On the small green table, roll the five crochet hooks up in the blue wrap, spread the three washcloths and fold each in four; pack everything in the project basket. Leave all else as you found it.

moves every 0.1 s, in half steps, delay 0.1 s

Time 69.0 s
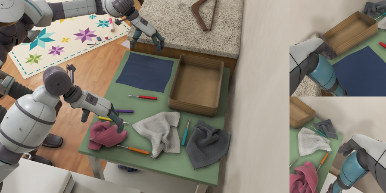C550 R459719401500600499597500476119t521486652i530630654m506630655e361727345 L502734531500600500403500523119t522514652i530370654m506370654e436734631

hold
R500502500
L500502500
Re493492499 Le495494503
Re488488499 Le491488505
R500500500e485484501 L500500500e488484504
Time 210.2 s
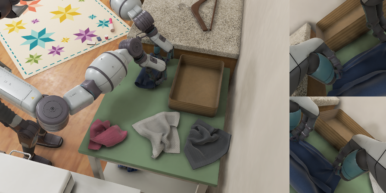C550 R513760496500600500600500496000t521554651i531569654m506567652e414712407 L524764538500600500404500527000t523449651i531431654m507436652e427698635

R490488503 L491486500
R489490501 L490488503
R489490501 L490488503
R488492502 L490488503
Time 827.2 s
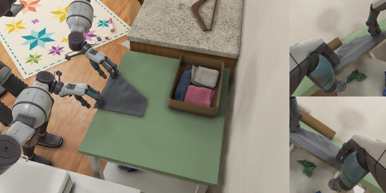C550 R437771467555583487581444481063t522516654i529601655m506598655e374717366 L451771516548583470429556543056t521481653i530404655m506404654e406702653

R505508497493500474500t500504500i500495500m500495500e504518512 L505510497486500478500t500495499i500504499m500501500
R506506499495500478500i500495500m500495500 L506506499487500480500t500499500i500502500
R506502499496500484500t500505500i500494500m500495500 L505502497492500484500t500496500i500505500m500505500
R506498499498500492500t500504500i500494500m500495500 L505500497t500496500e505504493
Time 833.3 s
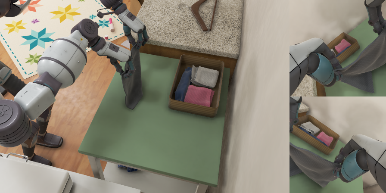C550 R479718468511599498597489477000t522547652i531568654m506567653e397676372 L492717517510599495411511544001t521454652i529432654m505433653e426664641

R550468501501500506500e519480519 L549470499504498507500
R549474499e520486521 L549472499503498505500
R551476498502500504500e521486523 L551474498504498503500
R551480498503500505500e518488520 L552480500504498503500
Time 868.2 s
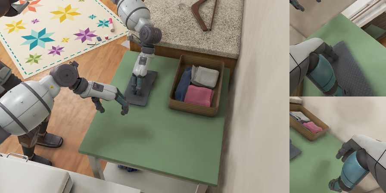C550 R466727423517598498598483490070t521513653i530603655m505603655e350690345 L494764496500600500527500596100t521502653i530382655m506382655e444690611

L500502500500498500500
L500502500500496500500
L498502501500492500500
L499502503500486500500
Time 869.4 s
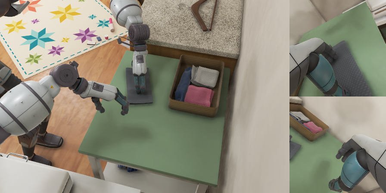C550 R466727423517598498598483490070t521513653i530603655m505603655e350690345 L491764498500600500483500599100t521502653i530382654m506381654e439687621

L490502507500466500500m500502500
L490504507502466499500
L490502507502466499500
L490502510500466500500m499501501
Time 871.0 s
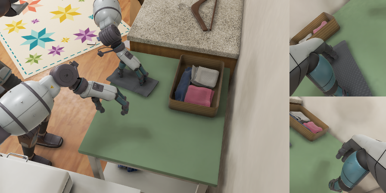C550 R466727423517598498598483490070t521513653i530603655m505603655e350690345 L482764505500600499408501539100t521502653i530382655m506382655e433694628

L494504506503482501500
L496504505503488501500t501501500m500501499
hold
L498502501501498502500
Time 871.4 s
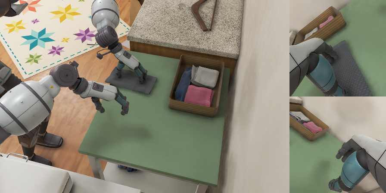C550 R466727423517598498598483490070t521513653i530603655m505603655e350690345 L481764506501600500404501528100t522502653i530382655m506382654e433696627

hold
Li499500500m500500501
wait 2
L498504501
L498504501501498502500t499500500
L497502504501494502500
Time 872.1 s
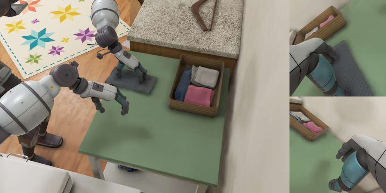C550 R466727423517598498598483490070t521513653i530603655m505603655e350690345 L481764506500600500404500527100t522502653i529382655m506382654e433696627

L496502505501492502500i501501500
L493504504501494502500
L495504503500494500500
L496504502t501501500
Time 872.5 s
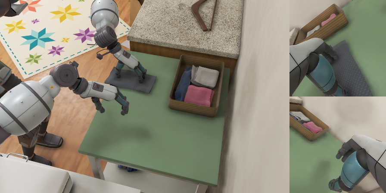C550 R466727423517598498598483490070t521513653i530603655m505603655e350690345 L480764506500600500403500523100t521502653i530382655m506382655e433697626

L496504502501498502500
hold
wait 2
L500500500
L500494500t500499500
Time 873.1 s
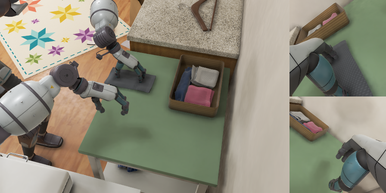C550 R466727423517598498598483490070t521513653i530603655m505603655e350690345 L480764507500600500402500521100t521503653i530382655m506382655e433697626

L497486499500502500500
L497480499499502498500m500501500
L496476500500502496500
L495476503500502496500t500499500i500502500m500501500
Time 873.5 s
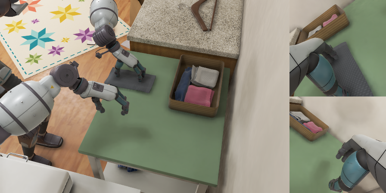C550 R467727423517598498598483490070t521513653i530603655m505603655e350690345 L479762507501600500402501522099t522502653i530382655m506382655e433696627

L487480505499502494500t500498500i500501500
L477484508497502490500t500493501i500505501m500502500
L464488510497502486500t500498500i500503500m500503500e484500522
Re499492498 L454488511496502484500t500497500i500504500m500505500e483502523
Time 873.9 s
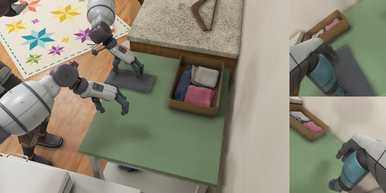C550 R467727423517598498598483490070t521513653i530603655m505603655e350690345 L477758507505600499403505523096t522500653i530384655m506383655e432695630

L448490512496502484500t500498500i500503500m500505500e479506525
L447494515495502482500t500497500i500504500m500505500e476510527
L450498513495500482500t500497500i500504500m500505500
L455502513495500482500t500496500i500503500m500505500
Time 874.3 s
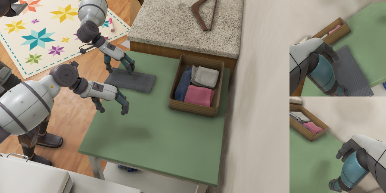C550 R466727423517598498598483490070t521513653i530603655m505603655e350689345 L467755510519598495405519524086t522495654i530389655m506389655e427696635

L456506512496502484500i500504500m500505500
L459510513496502484500t500496500i500504500m500505500
L461514512497502486500i500504500m500505500
L465518512498502488500t500496500i500504500m500505500e482518512
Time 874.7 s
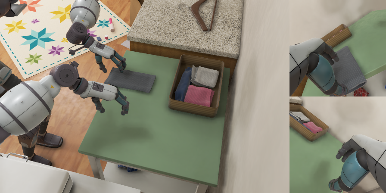C550 R467727423517598498598483490070t521513653i530603655m505603655e350689345 L458755513531595492408532524076t522491654i530394655m506395655e422701639

L472522508497502490500i500504500m500504500e484516508
L479524507497500490500t500497500i500505500m500503500e488516507
L482526505499500494500t500497500e488518504
L486528503500500496500t500497500i500503500m500502500e490520503
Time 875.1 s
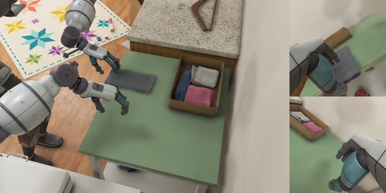C550 R467727423517598498598483490070t521513653i530603655m505603655e350689345 L452759514539592489412540524067t522488654i530399655m506401655e418705641

L490530503498500496500t500496500e491518500
L494526501t500496500
L498518501t500499500i500502500m500501500
L500512500t500494499i500505499m500502499
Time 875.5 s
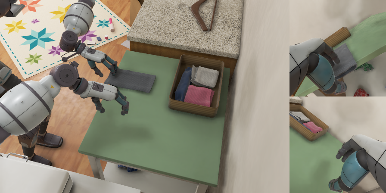C550 R467727423517598498598483490070t521513653i530603655m505603655e350689345 L450765515541590488413543524061t522484654i530402655m506403655e416708641

L500506500t500500499i500501500m499500500
Lt500499500i500498500m500499500
hold
hold
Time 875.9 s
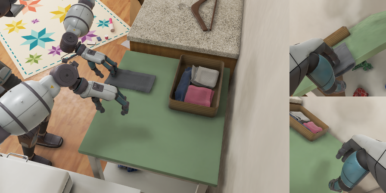C550 R467727423517598498598483490070t521513653i530603655m505603655e350689345 L450767515541590488413543524058t522481653i530403655m506403654e416709641

L500506500498500492500
L500512500497500486500
L499516498497500486500
L501512497496500484500i500501500m500501500
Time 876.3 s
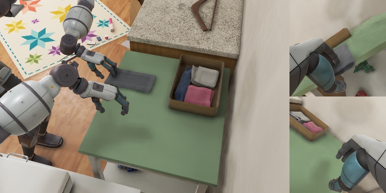C550 R467727423517598498598483490070t521513653i530603655m505603655e350689345 L450768515546588488415547524058t522481653i530402655m506402654e415711641

L502514499495500482500
L502514499493500479500t500498500i500502500m500502500e491520496
L504512498493500474500t500499500i500501500m499500500e492524493
L506508499493500474500t500494500i500504500m500502500e492524493
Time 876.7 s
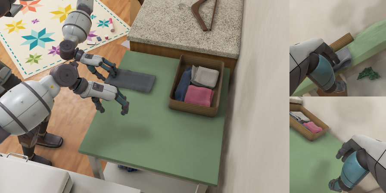C550 R466727423517598498598483490070t521513653i530603655m505603655e350689345 L451770514557581485422559522057t522481653i530403655m506403654e413716641

L506506499493500479500t500499500i500501500e493520495
L506502499496500484500t500496500i500504500m500505500
L505500497497500490500t499496500i500505500m500505500
L504496498i500505500m500505500
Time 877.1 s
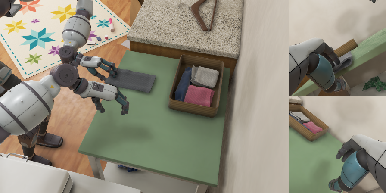C550 R467727423517598498598483490070t521513653i530603655m505603655e350689345 L452771514569570481433572519049t522477654i530407655m506407654e412720639

L506494499t500496500i500505500m500505500
L506496499501500502500t500496500i500505500m500505500
L505494497502500504500t500495500i500505500m500505500
L505492497502500508500t500495500i500505500m500505500
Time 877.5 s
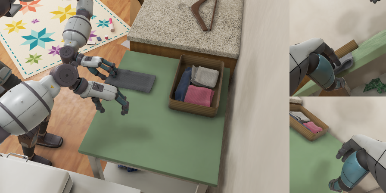C550 R466727423517598498598483490070t521513653i530603655m505603655e350689345 L454770514569569481433572519038t521472654i530414655m506413654e412720639

L506490499504500516500t500495500i500506500m500505500
L509488500507500526500t500495500i500506500m500505500
L510484497510500531500t500495500i500506500m500505500e522460502
L510484497509500534500t500495500i500506500m500505500e527456499
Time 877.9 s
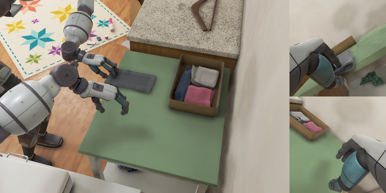C550 R466727423517598498598483490070t521513653i530603655m505603655e350689345 L455768513559579484424561521025t522466654i530420655m506420654e413716640

L512484498510500536500t500495500m500505500
L512486498511500533500t500494500i500505500m500505500
L512486496507500526500t500494500m500505500
L510492497505500518500t500495499i500504499m500502500
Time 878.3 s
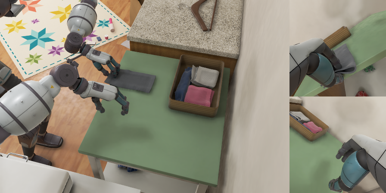C550 R467727423517598498598483490070t521513653i530603655m505603655e350689345 L456765513539592490412540525013t522459654i530426655m506426655e419708640

L506496499t501487496i500510497m500505498
Lt501484495i500512496m500506498
Lt501489496i500509497m500504498
Lt501488496i499509497m500503499
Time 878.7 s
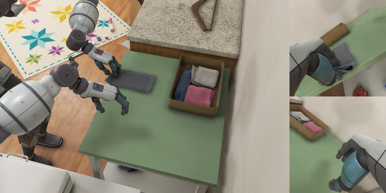C550 R467727423517598498598483490070t521513653i530603655m505603655e350689345 L457765513534594491410535525003t522453652i530430654m506430653e420705639

Lt501483494i499513496m500505498
Lt501482494i499513495
Li500513495
Lt502481493i500514495m501505498
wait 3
L502494499499500503500
L504488498500500504500
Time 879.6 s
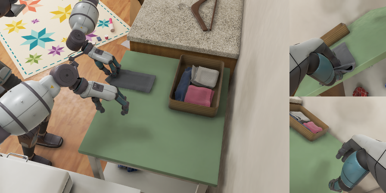C550 R467727423517598498598483490070t521513653i530603655m505603655e350689345 L457765513534594491410535525001t522453653i530431655m506432653e420705639

L505480497501500506500
L507476496502502508500
L512468496503502510500e513468500
L516464496502500512500
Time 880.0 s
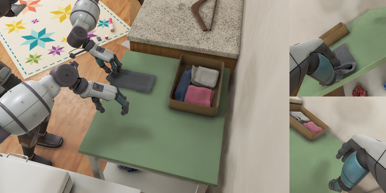C550 R467727423517598498598483490070t521513653i530603655m505603655e350689345 L458760512529595492408530526001t522453652i530431655m506432653e421703639

L520464494503500514500
L521466493503500514500
L528464492504500512500
L530466493504500512500
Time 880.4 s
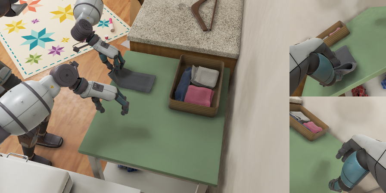C550 R466727423517598498598483490070t521513653i530603655m505603655e350689345 L462754511521598494406522526001t522453653i530431655m506432653e425697638

L534468491505500513500e521468489
L536472490505500513500
L535478488503500514500
L535486488503500514500
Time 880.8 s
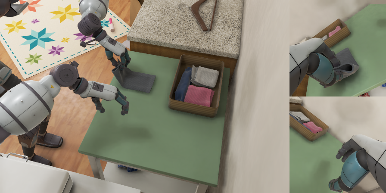C550 R466727423517598498598483490070t521513653i530603655m505603655e350689345 L468747510512599497404512527001t522453653i531432655m506432653e429691635

L538488491505500513500
L540490490505500513500
L542492489503500514500e521482475
L539496488503500514500
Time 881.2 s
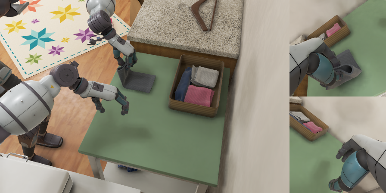C550 R467727423517598498598483490070t521513653i530603655m505603655e350689345 L476744507501600500404501527001t522454653i531432654m506432653e433688630

L539496488505500513500t502480493
L539500488505500513500
L542508489503500514500
L542514489503500514500m500505498
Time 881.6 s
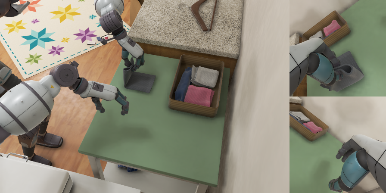C550 R466727423517598498598483490070t521513653i530603655m505603655e350689345 L484744505489599503404489527001t522454653i531432654m506432653e437686624

L539516488504500512500
L537518489504500512500e519496467
L536522490504500512500
L534522491504500512500
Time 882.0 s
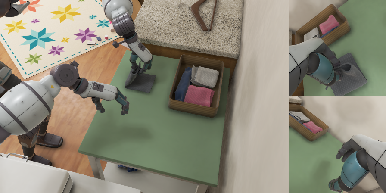C550 R467727423517598498598483490070t521513653i530603655m505603655e350689345 L493748503479598506406478526001t522454653i530432654m506432653e441686618

L531528490503500514500i499514495
L529528491502500512500
L528532492504500512500
L526530493503500510500
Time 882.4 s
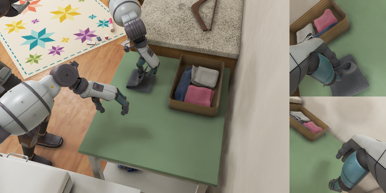C550 R467727423517598498598483490070t521513653i530603655m505603655e350689345 L498753501470595508408469526001t522454653i531432655m506433653e445688611

L523528492502500508500t502479492
L518524495503500505500
L512518496
L508510498500500500500
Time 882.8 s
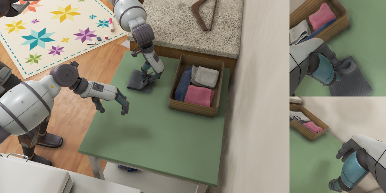C550 R467727423517598498598483490070t521513653i530603655m505603655e350689345 L503759499464593510411462525001t522454653i531433655m506433653e447690604

L504504500
hold
hold
L504502498501500497500t501481493i499512495
L505504497499500494500t500489497i499506498m500501500
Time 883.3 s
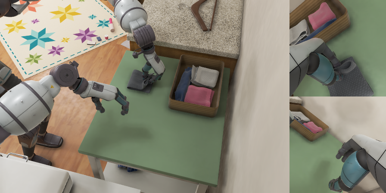C550 R466727423517598498598483490070t521513653i530603655m505603655e350689345 L504760499464593510411463525001t522454653i531433655m506433653e447691604

L507504496498500492500t500501500i499496500m500494501
L508502498497500490500t499501500m500496501
L508500498497500490500t499505500i500493500m500493501
L508500498497500490500t500502500i500497500m500498500e498496508
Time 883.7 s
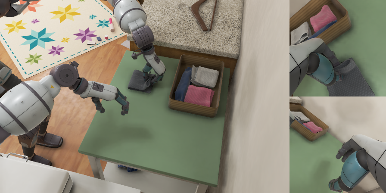C550 R467727423517598498598483490070t521513653i530603655m505603655e350689345 L505761499469595509409468526006t522455653i530429655m506428654e447692604

L508500498496500488500t500505500i500495500m500496500e498494508
L506498499496500488500t500501500i500499500m500499500
L505498497495500487500t500504500i500496500m500496500
L506498499497500486500t500501500i500499500m500499500
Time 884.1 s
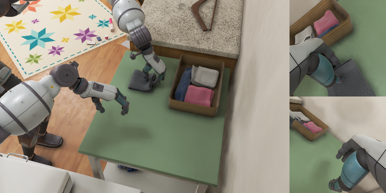C550 R467727423517598498598483490070t521513653i530603655m505603655e350689345 L507761498476597507407475526015t521460653i530424655m506425654e446691606

L506498499497500486500t500504500i500496500m500496500
L506496499497500486500t500501500i500499500m500499500
L506494499494500485500t500505500i500496500m500496500
L504488498493500483500t500501500i500499500m500499500
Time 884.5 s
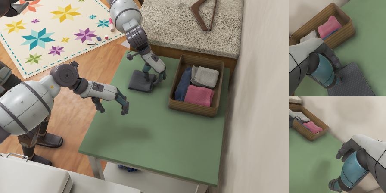C550 R467727423517598498598483490070t521513653i530603655m505603655e350689345 L509760498485599505405485527021t521462653i530421655m506421654e445692609

L502482499496500484500t500504500i500496500m500496500
L502476499496500484500t500501500i500499500m500499500
L502470499495500487500t500505500i500496500m500496500
L500468500496500488500t501501500i500499500m500499500e496488514
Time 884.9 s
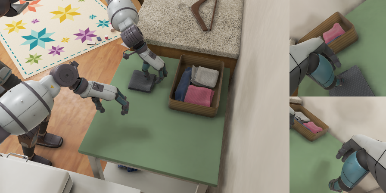C550 R467727423517598498598483490070t521513653i530603655m505603655e350689345 L510756497499600501404499527028t521466653i530418655m506418655e443692612

L496464500497498490500t501504500i500496500m500496500e498484513
L490468503498498492500t500501500i500499500m500499500
L477476508t500504500i500496500m500496500
L465482512t500507500i500494500m500493500
